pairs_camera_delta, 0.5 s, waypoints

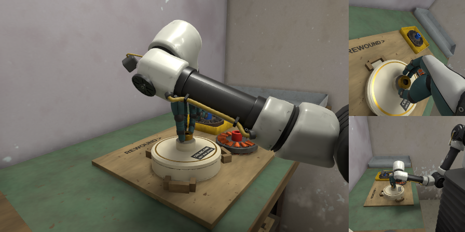R 25 39 543, 2 96 29, 30 -28 91, 35, tips 15 21 124, 24 71 125, 6 71 125, -10 42 56, -22 41 52. Base. Camera 295, -3 -96 -29

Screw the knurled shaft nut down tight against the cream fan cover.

position x=+2 y=+0 z=+0 rotation rx=-1.3 ry=-55.6 rz=-16.5 grip=+5 thumb thumb_x=+0 thumb_y=-1 thumb_z=+0 index index_x=+0 index_y=+3 index_z=+0 middle middle_x=+1 middle_y=+4 middle_z=+0 ring ring_x=+0 ring_y=-2 ring_z=+6 little little_x=+1 little_y=-2 little_z=+8 | base forward=+0 left=+0 turn_left=+0.0
